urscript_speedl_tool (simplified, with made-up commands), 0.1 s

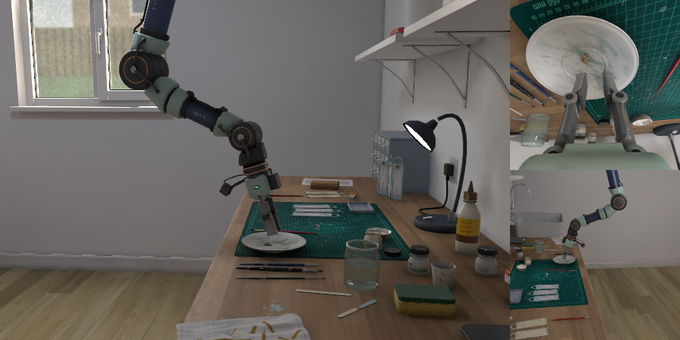R 45 326 1175, 28 95 -8, 28 0 96, 22. Base. Camera 377, 0 15 99, 100 0 0

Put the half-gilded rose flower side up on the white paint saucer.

speedl(in_tool([-0.079, 0.194, -0.024, 0.07, -0.21, 0.36]), a=5)
rq_move(197)
set_base([0.000, 0.000, 0.00])
